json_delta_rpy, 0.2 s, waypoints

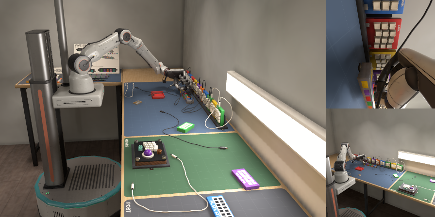R 777 155 50, 18 -83 -53, 96 3 27, 0, tips 22 53 155, 26 76 157, 10 64 89, -15 62 79, -32 60 72. Base. Camera 350 -1856 659, 12 93 -35, 99 -13 1

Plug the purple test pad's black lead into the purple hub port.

{"arm": {"position": {"x": 0.0, "y": -1.2, "z": -1.1}, "rotation": {"roll": -0.1, "pitch": 0.1, "yaw": -1.0}, "thumb": {"thumb_x": 4.0, "thumb_y": 18.0, "thumb_z": -10.0}, "index": {"index_x": 3.0, "index_y": -17.0, "index_z": -11.0}, "middle": {"middle_x": 0.0, "middle_y": 0.0, "middle_z": 0.2}, "ring": {"ring_x": -0.2, "ring_y": 0.1, "ring_z": 0.1}, "little": {"little_x": 1.0, "little_y": 0.0, "little_z": 1.0}}}
